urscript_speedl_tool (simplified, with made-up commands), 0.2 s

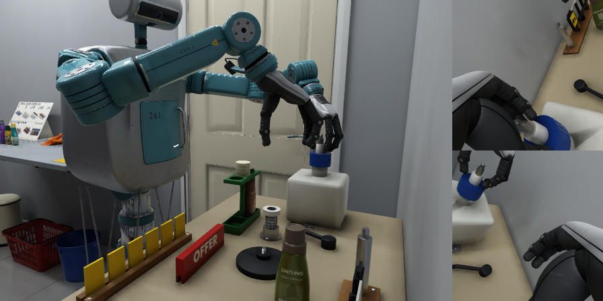R 124 88 629, 0 100 0, 99 0 14, 68, tips 15 5 124, 21 88 125, 4 88 125. L 252 131 825, 0 100 0, -47 0 88, 35, tips 15 -20 125, 21 -70 126, 4 -70 126. Base. Camera 333, 0 17 98, 100 -1 0

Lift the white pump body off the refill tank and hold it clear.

right: speedl(in_tool([0.000, 0.000, 0.000, 0.00, 0.00, 0.00]), a=5)
right: rq_move(74)
right: set_thumb([0.000, 0.000, 0.000])
right: set_index([0.000, 0.000, 0.000])
right: set_middle([0.000, 0.000, 0.000])
left: speedl(in_tool([0.000, 0.000, 0.000, 0.00, 0.00, 0.00]), a=5)
left: rq_move(187)
left: set_thumb([0.000, -0.014, 0.000])
left: set_index([0.000, 0.020, 0.000])
left: set_middle([0.000, 0.020, 0.000])
set_base([0.000, 0.000, 0.00])
